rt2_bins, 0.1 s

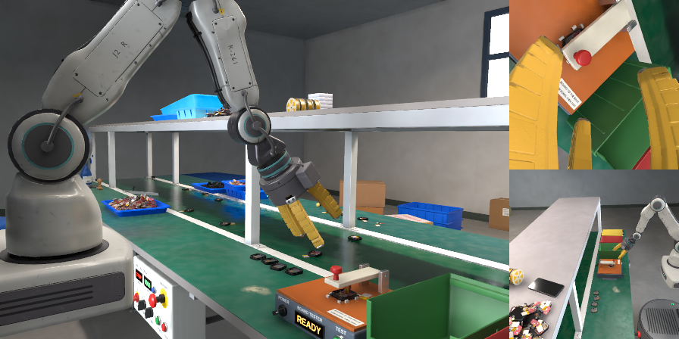R 501 -118 196, 57 -15 -81, 78 -21 59, 72. Camera -35 -685 377, 56 82 -8, 83 -56 1

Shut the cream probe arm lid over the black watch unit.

0 126 129 133 128 128 128 0
